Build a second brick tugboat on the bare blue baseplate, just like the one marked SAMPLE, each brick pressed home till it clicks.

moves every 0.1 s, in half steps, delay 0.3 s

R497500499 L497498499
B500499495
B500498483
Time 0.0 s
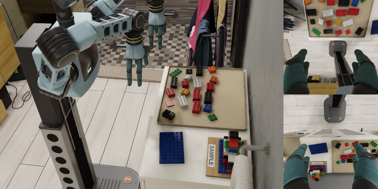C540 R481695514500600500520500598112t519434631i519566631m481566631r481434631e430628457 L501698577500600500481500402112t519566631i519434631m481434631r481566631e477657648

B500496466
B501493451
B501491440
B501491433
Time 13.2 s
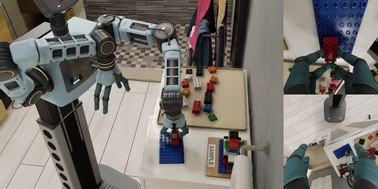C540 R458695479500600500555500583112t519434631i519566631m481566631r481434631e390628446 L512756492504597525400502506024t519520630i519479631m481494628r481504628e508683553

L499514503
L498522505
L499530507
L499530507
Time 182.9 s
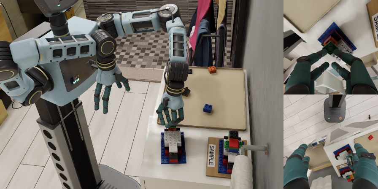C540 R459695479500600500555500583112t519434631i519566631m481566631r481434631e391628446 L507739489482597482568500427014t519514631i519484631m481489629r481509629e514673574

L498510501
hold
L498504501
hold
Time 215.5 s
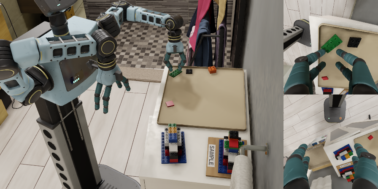C540 R459695480500600500555500583112t519434631i519566631m481566631r481434631e391628446 L520752596499597474600500496025t519521631i519479631m481479631r481521631e455700650

L497506499
L499516498
L499526498
L497530499t500494500i500505500m500505500r500495500
L497524499
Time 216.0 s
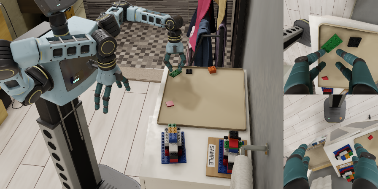C540 R459695479500600500555500583112t519434631i519566631m481566631r481434631e391628446 L520753596499597474600500496025t519521631i519479631m481479631r481521631e455700650

L496514500t500494500i500505500m500506500r500495500
L496506500t500497499i500505499m500505499r500496499
Lt500490496i500514495m500514495r500486495
Lt499499500i500502500m500501500r500498500
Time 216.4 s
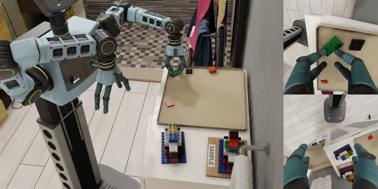C540 R459695480500600500555500583112t519434631i519566631m481566631r481434631e391628446 L520757596499597474600500496016t519516631i519483631m481483631r481517631e456699650

hold
hold
L497494499t500498500
L497486499t500498499e497508499
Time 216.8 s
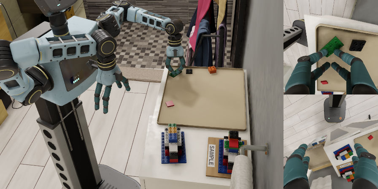C540 R459695479500600500555500583112t519434631i519566631m481566631r481434631e391628446 L520758596499597474600500496014t519515631i519485631m481490630r481510629e456699650

L497478499i500502499
L497468497t500498499i500503499
L496448495
L497426488500504500500t500497499i500504499
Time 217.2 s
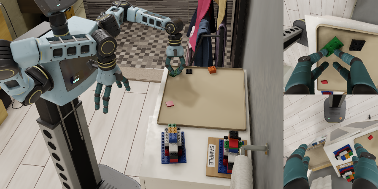C540 R459695480500600500555500583112t519434631i519566631m481566631r481434631e391628446 L520757596499597474600500496014t518515631i519485632m481487631r481513631e456699650

L493412468500506500500e525492498
L492406445500510500500e543492495
L488414416500512500500i500505498e563484490
L485424393500516500500e582474484
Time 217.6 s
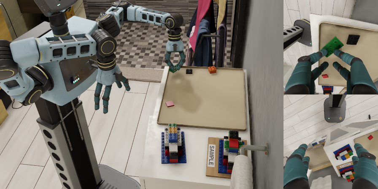C540 R459695480500600500555500583112t519434631i519566631m481566631r481434631e391628446 L520748595499597474600500495014t518514631i519484632m481487631r481513631e456700650

L482440375500518500500i500506498
L479452365500522500500
L479464359498524501500
L477472355498528501500t501497499i500507498
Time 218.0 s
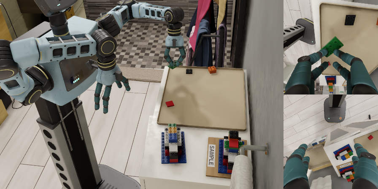C540 R459695480500600500555500583112t519434631i519566631m481566631r481434631e391628446 L519736584498597475599500489014t518514631i519484632m481487631r481513631e465697648

L477480353498530501500
L478486353498532501500
L478492351498534501500t500496499e603424391
L478494351498536501500i500508497
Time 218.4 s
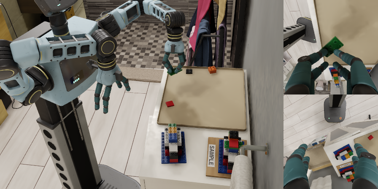C540 R459695479500600500555500583112t519434631i519566631m481566631r481434631e391628446 L517730563494597476597500477014t519514631i519485632m481487631r481513631e483688642

L478496353498536501500
L478498353498536501500
L478500351497534499500t499495499i500508497
L478500351497532499500
